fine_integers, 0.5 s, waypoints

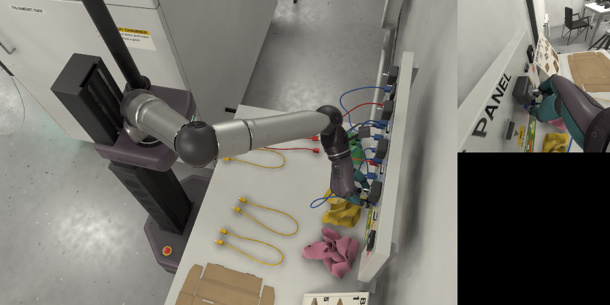R 733 -76 309, 72 -6 -69, -16 -98 -9, 4, tips 11 35 124, 16 63 127, 7 46 62, -10 43 56, -22 42 51. Base. Camera 635 -531 1276, -27 45 -85, 94 30 -14
73284,-7613,30924,-28553,2858,-12353,427,1141,3514,12398,1606,6332,12683,671,4551,6228,-1026,4271,5599,-2221,4178,5074,0,0,0

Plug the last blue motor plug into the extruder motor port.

73340,-7612,30901,-28547,2853,-12349,2043,1387,2219,12393,1523,7140,12524,670,4400,6835,-1023,4041,6279,-2125,4015,5536,7,8,2
